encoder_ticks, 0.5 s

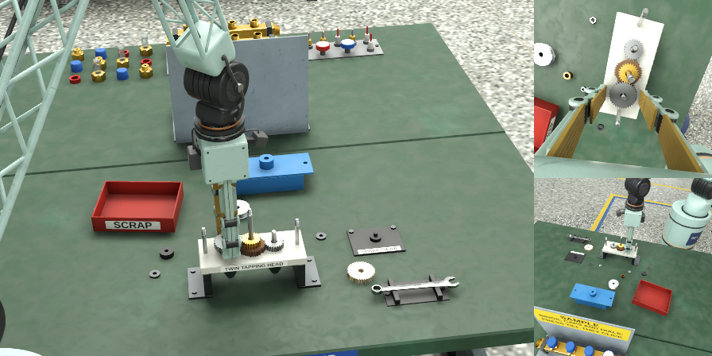R joints 81 33 127 0 20 42, 126 -591 117, 0 0 -100, -84 54 0, 69. Torso joints 156. Base. Camera -879 233 1137, 60 -56 -57, -69 -72 -3
2967,2427,3489,2047,2276,2521,69,156,0,0,2048

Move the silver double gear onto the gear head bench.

2967,2427,3489,2047,2275,2522,14,156,0,0,2048
